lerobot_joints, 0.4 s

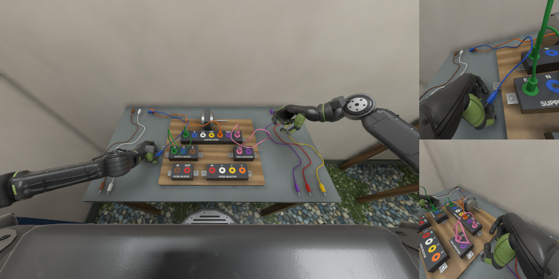R joints 32 71 -36 103 111 -55 0, 435 -259 151, -25 54 -81, 91 42 0, 12, tips 17 28 107, 17 66 108, 7 43 74, -10 40 66, -21 39 59. L joints 45 70 -86 124 9 -50 110, 398 239 -3, 11 -34 -94, -95 -30 0, 14, tips 17 -27 106, 17 -68 108, 6 -43 75, -10 -40 66, -22 -39 60. Torso joints 427. Base. Head 0 56. Camera 93 0 584, 56 0 -83, 0 -100 0
{"right_j1.pos": 32.4, "right_j2.pos": 71.0, "right_j3.pos": -35.7, "right_j4.pos": 102.5, "right_j5.pos": 110.6, "right_j6.pos": -55.5, "right_j7.pos": -0.4, "right_grip.pos": 12, "right_thumb_x.pos": 17.4, "right_thumb_y.pos": 27.7, "right_thumb_z.pos": 106.7, "right_index_x.pos": 17.4, "right_index_y.pos": 66.0, "right_index_z.pos": 107.9, "right_middle_x.pos": 6.6, "right_middle_y.pos": 43.1, "right_middle_z.pos": 74.3, "right_ring_x.pos": -9.9, "right_ring_y.pos": 40.1, "right_ring_z.pos": 65.9, "right_little_x.pos": -21.5, "right_little_y.pos": 38.8, "right_little_z.pos": 59.2, "left_j1.pos": 44.6, "left_j2.pos": 70.3, "left_j3.pos": -86.2, "left_j4.pos": 124.4, "left_j5.pos": 9.0, "left_j6.pos": -49.6, "left_j7.pos": 109.9, "left_grip.pos": 14, "left_thumb_x.pos": 16.8, "left_thumb_y.pos": -26.6, "left_thumb_z.pos": 106.2, "left_index_x.pos": 17.4, "left_index_y.pos": -67.6, "left_index_z.pos": 107.8, "left_middle_x.pos": 6.3, "left_middle_y.pos": -43.4, "left_middle_z.pos": 74.7, "left_ring_x.pos": -9.6, "left_ring_y.pos": -40.4, "left_ring_z.pos": 65.9, "left_little_x.pos": -21.5, "left_little_y.pos": -39.2, "left_little_z.pos": 59.7, "t1.pos": 427.2, "forward.pos": 0.0, "left.pos": 0.0, "turn_left.pos": 0.0, "pan.pos": 0.1, "tilt.pos": 56.1}

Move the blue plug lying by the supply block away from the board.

{"right_j1.pos": 32.4, "right_j2.pos": 70.9, "right_j3.pos": -35.7, "right_j4.pos": 102.5, "right_j5.pos": 110.6, "right_j6.pos": -55.5, "right_j7.pos": -0.4, "right_grip.pos": 12, "right_thumb_x.pos": 17.3, "right_thumb_y.pos": 27.6, "right_thumb_z.pos": 106.7, "right_index_x.pos": 17.9, "right_index_y.pos": 65.5, "right_index_z.pos": 107.8, "right_middle_x.pos": 6.2, "right_middle_y.pos": 43.0, "right_middle_z.pos": 73.6, "right_ring_x.pos": -10.0, "right_ring_y.pos": 40.6, "right_ring_z.pos": 65.8, "right_little_x.pos": -21.2, "right_little_y.pos": 38.9, "right_little_z.pos": 58.8, "left_j1.pos": 43.6, "left_j2.pos": 69.7, "left_j3.pos": -85.2, "left_j4.pos": 124.9, "left_j5.pos": 8.2, "left_j6.pos": -53.8, "left_j7.pos": 113.5, "left_grip.pos": 15, "left_thumb_x.pos": 17.4, "left_thumb_y.pos": -26.2, "left_thumb_z.pos": 106.5, "left_index_x.pos": 17.4, "left_index_y.pos": -67.6, "left_index_z.pos": 107.9, "left_middle_x.pos": 6.3, "left_middle_y.pos": -43.4, "left_middle_z.pos": 74.8, "left_ring_x.pos": -9.7, "left_ring_y.pos": -40.5, "left_ring_z.pos": 66.0, "left_little_x.pos": -21.4, "left_little_y.pos": -39.2, "left_little_z.pos": 59.8, "t1.pos": 427.2, "forward.pos": 0.0, "left.pos": 0.0, "turn_left.pos": 0.0, "pan.pos": 0.1, "tilt.pos": 55.9}
